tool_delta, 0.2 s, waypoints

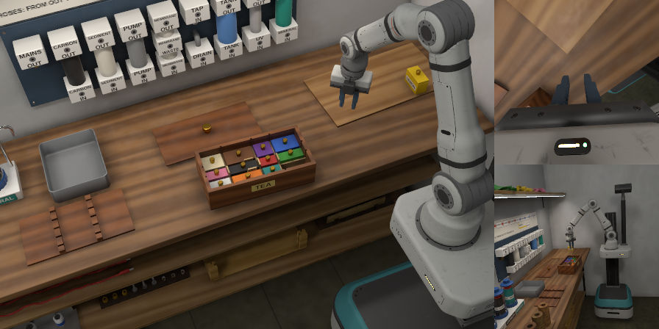R 256 1328 1283, -1 100 -1, 95 0 -31, 25. Base. Camera 1463, -2 78 62, 100 3 0

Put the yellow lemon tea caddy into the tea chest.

R557537501500501523500 B500500500
